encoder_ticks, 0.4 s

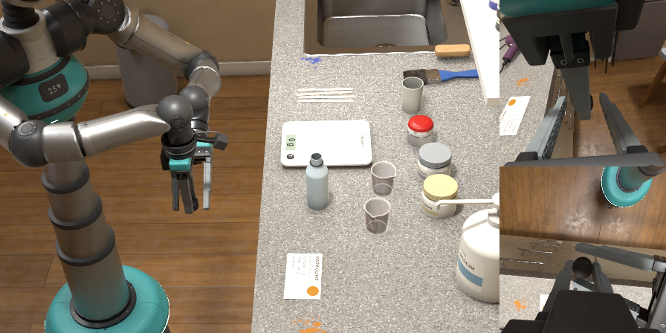R joints 86 2 -83 66 -97 95 18, 459 63 156, 1 0 -100, -71 70 -1, 30. L joints 22 42 -28 122 -129 55 0, 460 64 147, 60 -59 -53, -71 -71 -2, 53. Torso joints 348. Camera 1538 -603 1333, -60 46 -66, 66 75 -8
3029,2075,1106,2803,945,3127,2255,30,2298,2525,1724,3433,579,2678,2047,53,348

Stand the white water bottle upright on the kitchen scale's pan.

3088,2064,1136,2781,983,3182,2181,0,2178,2616,1780,3455,582,2571,2051,64,346
